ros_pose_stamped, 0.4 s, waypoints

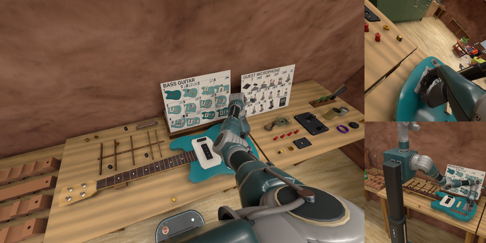R 436 -480 73, 0 1 -100, -99 -10 0, 15, tips 13 31 124, 24 62 125, 6 60 124, -10 41 57, -22 41 52. Base. Head -17 53. Camera 126 -27 770, 58 -18 -80, -30 -95 0
pose: {position: {x: 0.4361, y: -0.4804, z: 0.0734}, orientation: {x: -0.742, y: 0.670, z: 0.001, w: 0.004}}
gripper: {position: 0.0152}
thumb: {thumb_x: 0.0131, thumb_y: 0.0310, thumb_z: 0.1237}
index: {index_x: 0.0241, index_y: 0.0624, index_z: 0.1251}
middle: {middle_x: 0.0059, middle_y: 0.0601, middle_z: 0.1241}
ring: {ring_x: -0.0097, ring_y: 0.0412, ring_z: 0.0571}
little: {little_x: -0.0217, little_y: 0.0409, little_z: 0.0521}
base: {forward: 0.0000, left: 0.0000, turn_left: 0.000}
head: {pan: -0.301, tilt: 0.921}

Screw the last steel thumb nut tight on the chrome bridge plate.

pose: {position: {x: 0.4354, y: -0.4813, z: 0.0728}, orientation: {x: -0.743, y: 0.669, z: 0.001, w: 0.004}}
gripper: {position: 0.0154}
thumb: {thumb_x: 0.0132, thumb_y: 0.0299, thumb_z: 0.1238}
index: {index_x: 0.0234, index_y: 0.0630, index_z: 0.1248}
middle: {middle_x: 0.0061, middle_y: 0.0609, middle_z: 0.1240}
ring: {ring_x: -0.0098, ring_y: 0.0415, ring_z: 0.0565}
little: {little_x: -0.0214, little_y: 0.0411, little_z: 0.0513}
base: {forward: 0.0002, left: -0.0001, turn_left: 0.000}
head: {pan: -0.303, tilt: 0.921}
